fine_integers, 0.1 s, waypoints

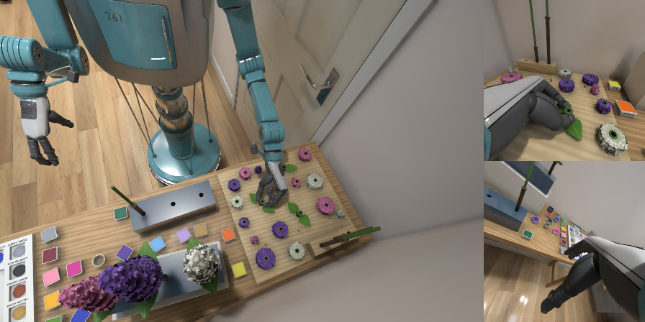R 416 -162 172, 0 0 -100, 100 0 0, 96, tips 15 -12 123, 21 106 124, 4 106 125. L 484 415 31, 58 -40 -71, -57 -82 0, 4, tips 15 -32 124, 16 -59 125, 6 -44 71. Base. Camera 713 289 761, -45 6 -89, -6 99 10
41643,-16229,17183,-22214,-22213,1,9600,1501,-1202,12307,2122,10563,12425,404,10632,12533,48397,41541,3073,25861,-8160,10651,436,1523,-3227,12390,1622,-5909,12507,584,-4417,7138,0,0,0

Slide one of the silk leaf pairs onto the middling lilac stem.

41611,-16222,17121,-22212,-22213,4,9600,1500,-1198,12309,2123,10560,12426,403,10630,12534,48492,40635,7212,25848,-8254,10617,0,1629,-4363,12041,1723,-5001,12197,587,-4426,6700,-10,-26,-5
